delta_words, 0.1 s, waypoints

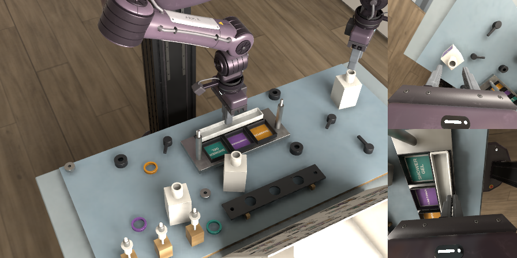R 86 1024 956, 0 100 0, -45 0 89, 2. L 432 909 1067, 0 100 0, -48 0 -88, 46. Base. Camera 1933, 0 74 67, 100 1 0

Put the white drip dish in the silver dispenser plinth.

R down 10 tipaway 0 close 1 L left 1 tipaway 0 B500500500
